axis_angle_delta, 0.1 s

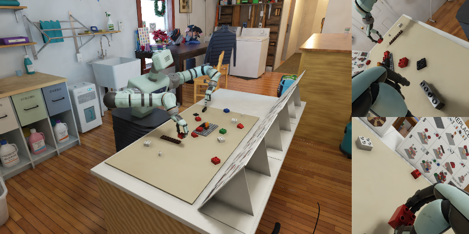R 597 -335 879, -1 0 -100, 97 -25 -1, 25, tips 13 20 104, 20 57 105, 6 58 105. L 488 189 875, 0 0 -100, -13 99 0, 55, tips 13 7 104, 13 -85 105, 5 -37 62. Base. Camera 1170 -1211 1459, -52 75 -41, 83 56 -2

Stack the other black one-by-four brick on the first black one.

right position: 0.1 5.1 0.6; rotation: 0.18 -0.04 0.98 2.5; gripper: 1.1; thumb: 0.4 3.2 -1.3; index: -0.2 -1.7 -0.6; middle: -0.1 -1.5 -0.6
left position: 0.0 0.0 0.0; thumb: 0.0 0.0 0.0; index: 0.0 -0.1 0.0; middle: 0.0 0.0 0.0
base: 0.0 0.0 0.0
